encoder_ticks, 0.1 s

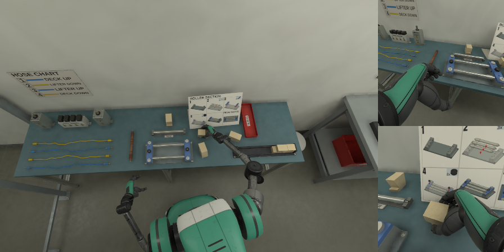R joints 55 37 -79 55 87 -13 37, 643 -206 50, 18 60 -78, 96 -28 0, 62, tips 15 8 124, 21 86 125, 4 85 125, -12 86 121, -27 88 109. L joints -24 14 34 132 56 -74 19, 352 307 191, 18 -58 -79, -95 -31 1, 76, tips 15 -1 125, 21 -92 126, 4 -93 125, -12 -93 122, -28 -94 107. Torso joints 408. Base. Camera 95 66 1511, 40 -11 -91, -26 -97 1
2669,2471,1148,2675,3035,1896,2464,62,15,8,124,21,86,125,4,85,125,-12,86,121,-27,88,109,1778,2205,2431,3555,2680,1211,2259,76,15,-1,125,21,-92,126,4,-93,125,-12,-93,122,-28,-94,107,408,0,0,2048

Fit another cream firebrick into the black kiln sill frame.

2669,2470,1147,2674,3033,1897,2467,54,15,14,124,21,80,125,4,79,125,-12,80,121,-27,82,109,1778,2205,2430,3555,2680,1211,2259,76,15,-2,125,21,-93,126,4,-93,125,-12,-93,122,-28,-94,108,408,0,0,2048
